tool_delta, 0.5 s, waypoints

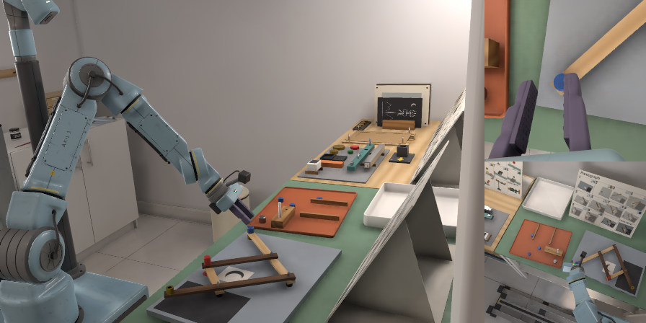R -24 487 1116, 66 74 -16, -24 0 -97, 27. Base. Camera 559, -2 28 96, 100 7 0

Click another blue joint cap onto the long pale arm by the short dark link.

R525401509507508494500 B500500500
